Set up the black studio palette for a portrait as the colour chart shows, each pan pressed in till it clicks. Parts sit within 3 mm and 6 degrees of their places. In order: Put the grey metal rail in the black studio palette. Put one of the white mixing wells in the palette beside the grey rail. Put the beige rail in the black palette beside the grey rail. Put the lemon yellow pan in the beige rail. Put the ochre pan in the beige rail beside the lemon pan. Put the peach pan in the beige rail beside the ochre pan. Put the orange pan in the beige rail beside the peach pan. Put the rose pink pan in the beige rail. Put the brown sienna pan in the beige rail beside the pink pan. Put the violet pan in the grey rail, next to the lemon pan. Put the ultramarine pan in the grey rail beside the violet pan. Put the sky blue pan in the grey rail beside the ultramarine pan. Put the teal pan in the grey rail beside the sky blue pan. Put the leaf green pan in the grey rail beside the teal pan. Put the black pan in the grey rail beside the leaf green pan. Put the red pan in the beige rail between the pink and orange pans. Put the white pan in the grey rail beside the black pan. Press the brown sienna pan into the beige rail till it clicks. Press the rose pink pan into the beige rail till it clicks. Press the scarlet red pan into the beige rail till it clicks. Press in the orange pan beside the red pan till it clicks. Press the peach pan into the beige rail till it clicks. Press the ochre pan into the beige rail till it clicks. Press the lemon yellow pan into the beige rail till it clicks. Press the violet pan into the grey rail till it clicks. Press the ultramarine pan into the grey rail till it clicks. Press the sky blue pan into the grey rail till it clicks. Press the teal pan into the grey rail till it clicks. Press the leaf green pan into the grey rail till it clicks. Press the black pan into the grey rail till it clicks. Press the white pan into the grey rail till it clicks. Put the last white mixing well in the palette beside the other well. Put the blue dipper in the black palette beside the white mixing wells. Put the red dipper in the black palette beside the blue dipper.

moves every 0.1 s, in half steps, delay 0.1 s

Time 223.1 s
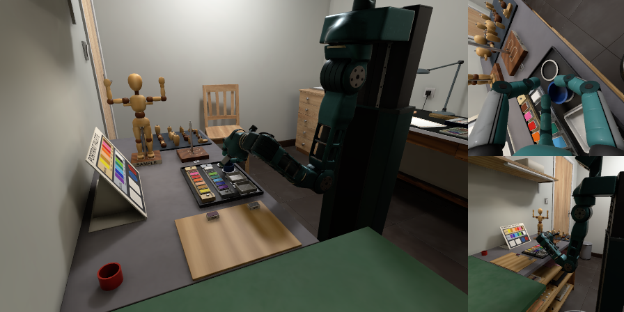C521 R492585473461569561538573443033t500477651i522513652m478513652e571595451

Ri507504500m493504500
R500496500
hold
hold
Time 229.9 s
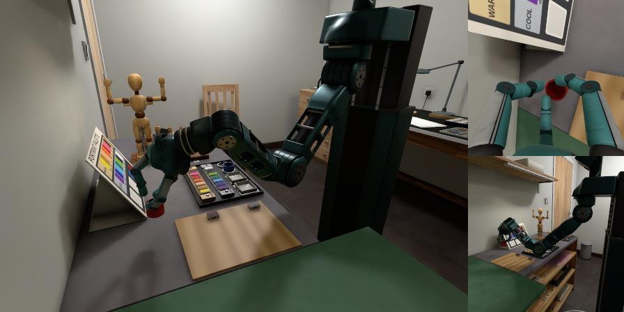C521 R451571387447585505584553492028t500488647i523513653m476514653e537572417

R538492608501532498500
R536494607501532498500
R535496609503532499500
R536498607503532499500
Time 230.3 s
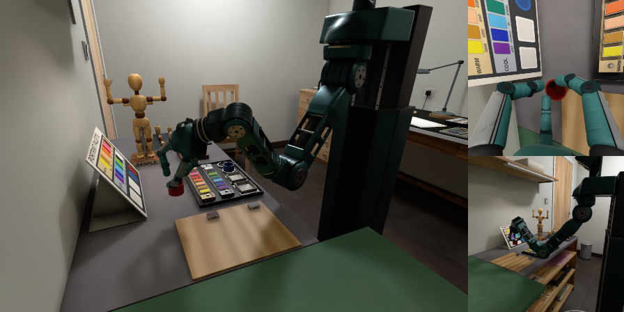C521 R459569409450585516581553474028t500488647i523513653m476514653e539577424

R536500607503532499500
R536502607501530498500
R536502607500530500500
R536504607502532501500
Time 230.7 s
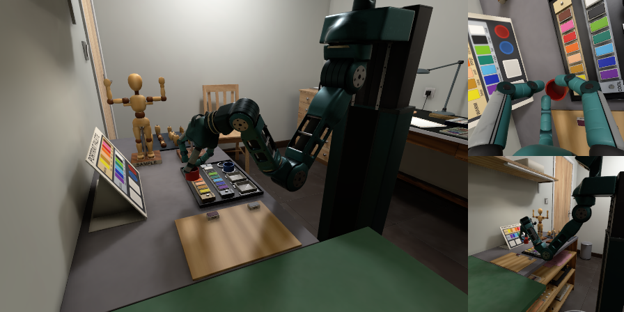C521 R466569428454585525575552459028t500488647i523513653m476514653e541580429

R536506607503532499500
R537508606501532498500
R537508606500532500500
R537512606502532501500
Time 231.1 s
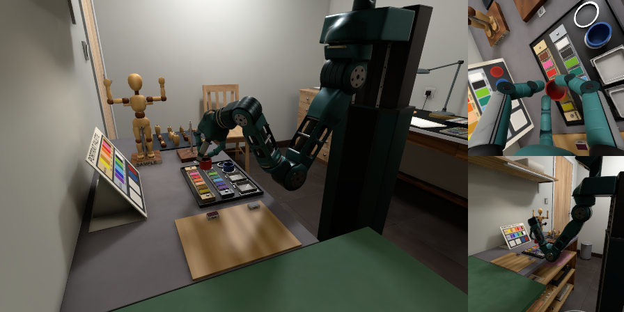C521 R474570450461585535564552444028t500488647i523513653m476514653e542584437

R535516605503532499500
R536522603501534498500
R533524599501536498500
R527530584500532500500
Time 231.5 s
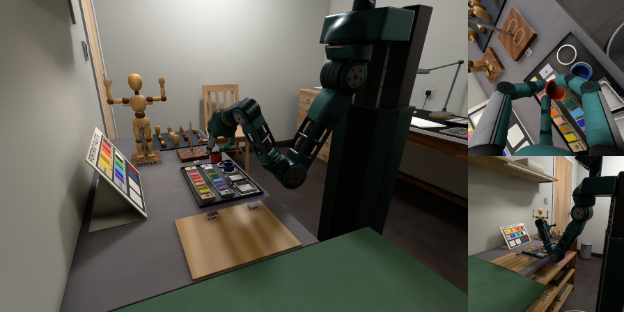C521 R482574475471585544547552429028t500488647i523513653m476514653e546588447

R520534563502528501500
R513534536502520501500
R507530514501512498500
R501518503
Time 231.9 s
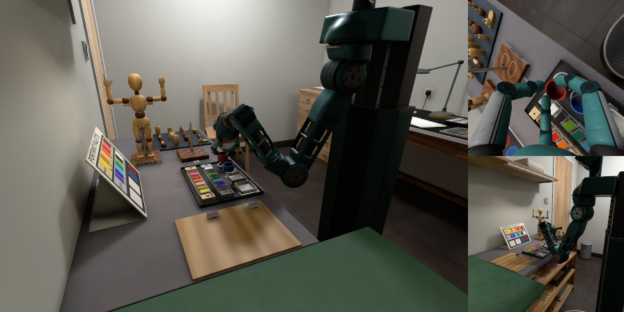C521 R486581486479585548534553422028t500488647i523513653m476514653e549589451

R500508500
hold
hold
R500498500
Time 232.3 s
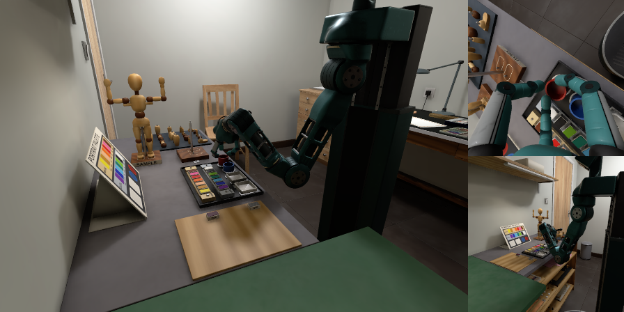C521 R487583486481585549534552422028t500488647i523513653m476514653e550590451

hold
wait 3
R504500502496500514500
R509502504492500527500
R515506505492500529500
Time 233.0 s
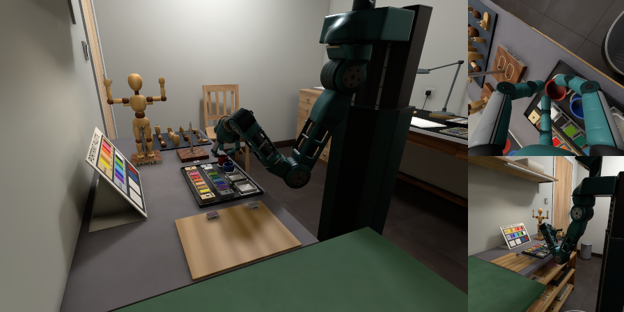C521 R487583487473584547529553421028t500488647i523513653m476514653e553591452

R514506504491500525500
R508506501
R504506502498500506500
R502504501
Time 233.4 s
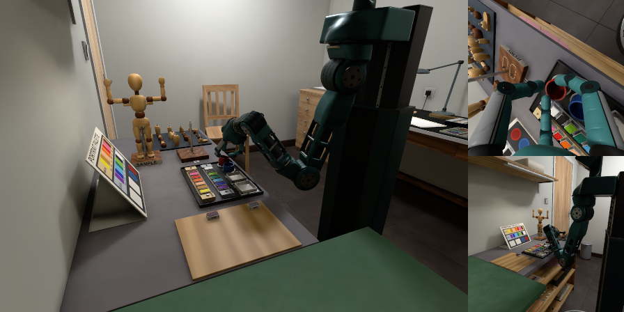C521 R489584487464582543523553418028t500488647i523513653m476514653e560593453

R504500502
R502500501502500494500
R498502499506500487500
R493502497506500481500
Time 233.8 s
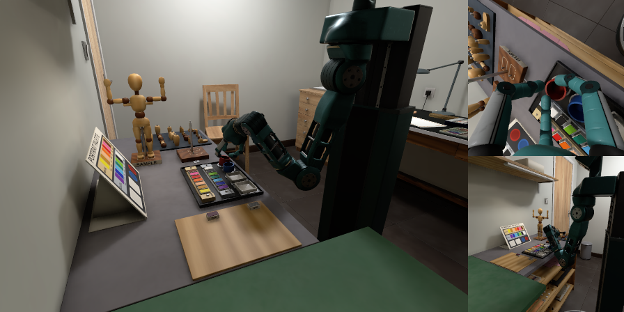C521 R489584487466583545525554419028t500488647i523513653m476514653e559593453

R491504496507500479500
R488504497507500479500
R488504497506500481500
R492502499503500488500
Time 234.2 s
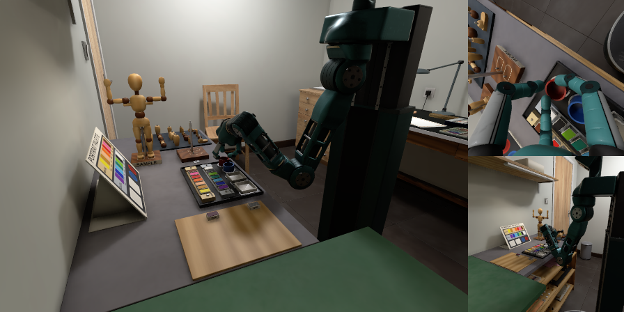C521 R487585487478585548532553422028t500488647i523513653m476514653e553591452

R496502500
R496502500
R496502498500500500500
R500500496
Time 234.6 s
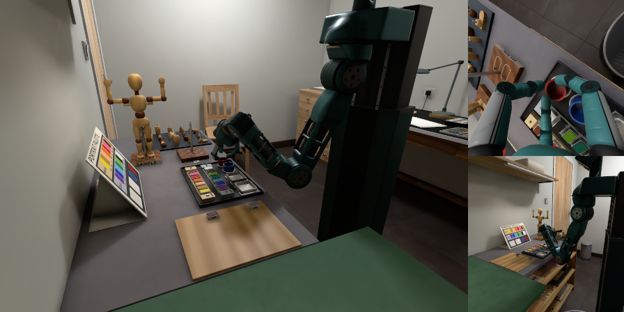C521 R486586487480585549534553422028t500488647i523513653m476514653e552590452

R500502496
R501502498
R500502500t500499500
Rt500495502i488493494m512493495
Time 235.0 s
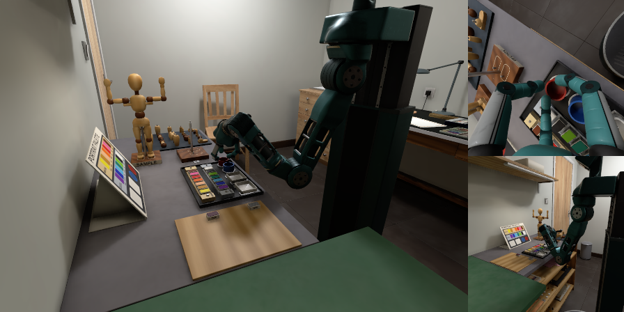C521 R487586486480585549534553422028t500488647i523513653m476514652e552590451

R499500502t500486504i498499498m503498498
R500498500t500481505i505503500m496502500
R500496500t500484503i506503500m495503500
R500496500
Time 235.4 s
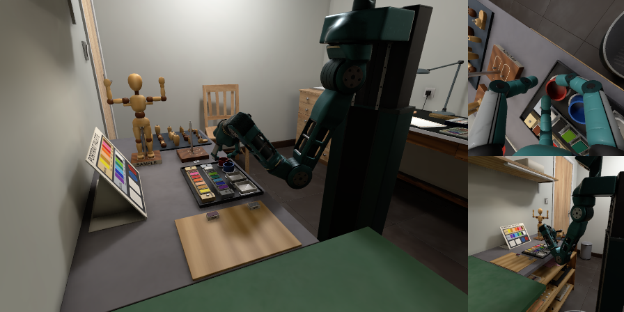C521 R486586486480585549534553422044t500470652i526515652m474515652e552590451

R500496500t500497500
hold
hold
hold
R500476500t500494500i505503500m495503500
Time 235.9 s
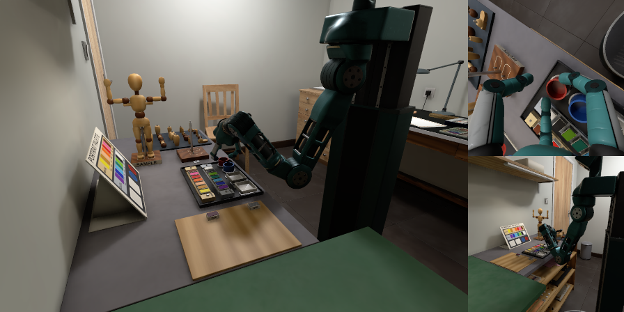C521 R486585486480585549534553422050t500467652i529517653m471517652e551590451

R499452497500498500500t500489500i509505500m490506500
R498436488500494500500t500484500i513508500m487508500
R498436475499488502500t500485500i514508500m486508500
R497444457499482502500
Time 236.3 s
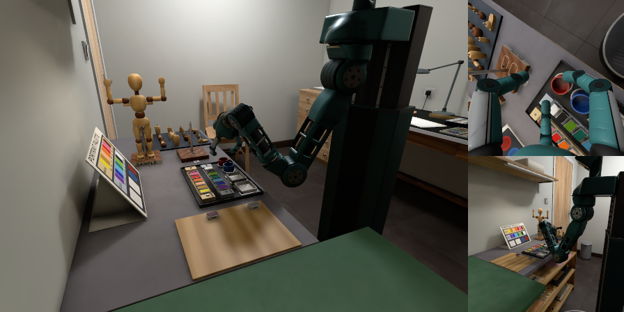C521 R486577485479585548535553422070t500456652i537521653m463522653e546588450

R495454441497478501500t500495500m495503500
R493468425497476501500
R491480415497476501500
R493492427499482502500
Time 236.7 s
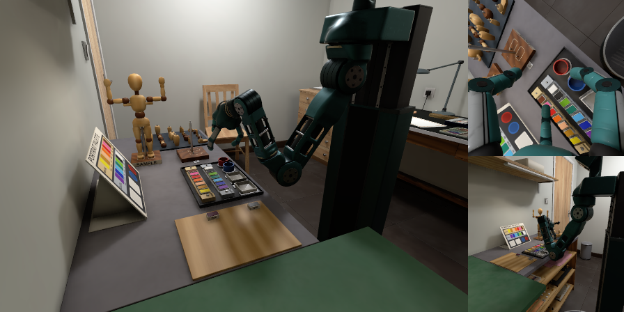C521 R485567472470585543547552429091t500446652i547527653m454527653e541584442

R494496449499488502500
R496500474
hold
hold
